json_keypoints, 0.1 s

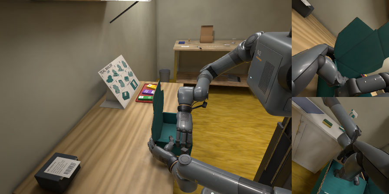R 389 125 961, 1 18 -98, 2 98 18, 31, tips 17 23 123, 26 71 125, 6 71 124, -15 71 121. L 494 111 960, 4 -100 -6, -100 -5 9, 59, tips 16 -9 123, 27 -85 125, 6 -85 125, -16 -85 120. Base. Camera 417 685 1506, 22 -85 -49, -97 -22 -4
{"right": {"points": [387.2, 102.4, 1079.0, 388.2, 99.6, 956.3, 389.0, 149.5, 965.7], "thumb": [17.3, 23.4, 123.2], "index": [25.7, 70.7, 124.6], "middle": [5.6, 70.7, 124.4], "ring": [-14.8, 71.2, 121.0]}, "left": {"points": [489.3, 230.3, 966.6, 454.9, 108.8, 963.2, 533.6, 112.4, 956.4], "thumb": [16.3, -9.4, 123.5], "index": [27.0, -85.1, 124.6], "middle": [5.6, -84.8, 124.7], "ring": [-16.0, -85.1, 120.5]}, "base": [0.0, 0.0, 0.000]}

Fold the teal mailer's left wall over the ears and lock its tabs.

{"right": {"points": [390.1, 100.0, 1050.3, 390.7, 98.0, 927.5, 391.1, 148.7, 937.6], "thumb": [16.7, 22.5, 123.5], "index": [25.6, 70.7, 124.3], "middle": [5.6, 70.7, 124.5], "ring": [-15.2, 71.1, 121.0]}, "left": {"points": [491.8, 233.5, 960.3, 464.8, 112.3, 955.7, 529.0, 115.3, 951.1], "thumb": [7.9, -15.4, 122.6], "middle": [5.6, -84.6, 124.7], "ring": [-15.9, -85.4, 120.5]}}
